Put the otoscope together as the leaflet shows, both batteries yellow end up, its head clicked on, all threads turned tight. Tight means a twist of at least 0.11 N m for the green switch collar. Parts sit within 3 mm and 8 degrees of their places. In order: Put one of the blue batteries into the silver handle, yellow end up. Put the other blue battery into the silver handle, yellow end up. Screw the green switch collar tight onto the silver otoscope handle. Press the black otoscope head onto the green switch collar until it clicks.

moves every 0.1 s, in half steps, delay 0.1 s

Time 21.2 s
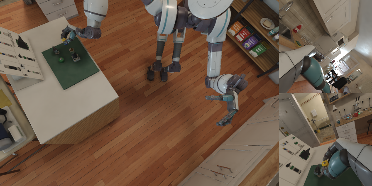C570 R391732427429559462453500588019t522538653i529578654m505578654e471626498 L620678293404505472473510596119t521513652i530370654m506370654e695780382

R582458469502512498500
R582466469502512496500
R576472469500510496500t501512497i500493498m500495498
R558484475500508498500t501511497i500494498
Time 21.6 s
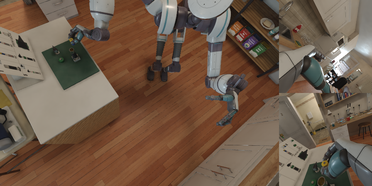C570 R408724421427560469461500592019t522538653i530578654m506578655e474621496 L621678293404505472473510596119t521513652i530370654m506370654e695779382

R539492484500506498500t501510497
R519498491i500495498
R506498496t500509497
Rt500511497i500494498
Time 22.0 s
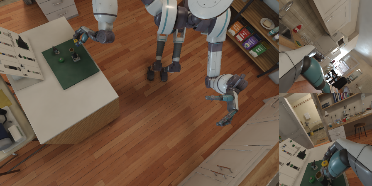C570 R414722418426561471464500593020t522538653i530578654m505578655e474621493 L620678293404505472473510596119t521513652i530370654m506370654e695779382

Rt501513496i500492498
Rt501517495i500490497m501493497
R494500496
R485502489502500500500
R473504480
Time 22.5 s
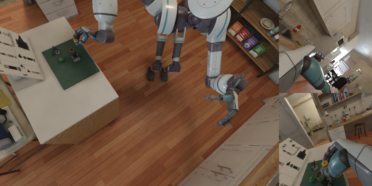C570 R414722418426561471464500593019t522538653i530578654m506578655e474621493 L621678293404505472473510596119t521513652i530370654m506370654e695779382

R464506472502500500500
R462508470
R464508472
R475508480502500502500
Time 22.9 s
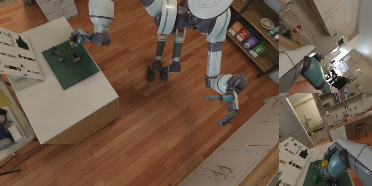C570 R407723412426562472464499593019t522538653i530578654m506578655e470624488 L620678293404505472473510596119t521513652i530370654m506370654e695779382

R485506489
R494508496
R498510498e492512502
R500512500
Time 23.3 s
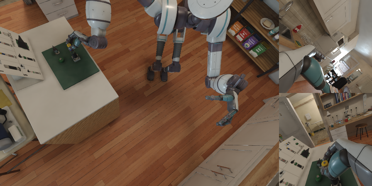C570 R403725410426561473464498593019t522538653i530578654m506578655e468626485 L620678293404505472473510596119t521513652i530370654m506370654e695779382

R500512500
R500512500
R500514500
R500514500
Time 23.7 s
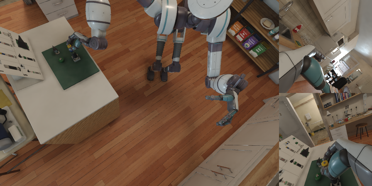C570 R403727410426561473464498593019t522538653i530578654m506578655e466628485 L620678293404505472473510596119t521513652i530370654m506370654e695780382

R500510500
hold
hold
R502500500
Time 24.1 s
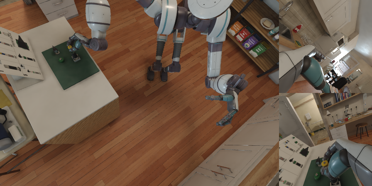C570 R403729410426561473464498593019t522538653i530578654m506578655e466629484 L620678293404505472473510596119t521513652i530370654m506370654e695780382

hold
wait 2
Rt501508498i500495499m500496499
Rt500499500i500499500m500499500
Ri500501500m500501500
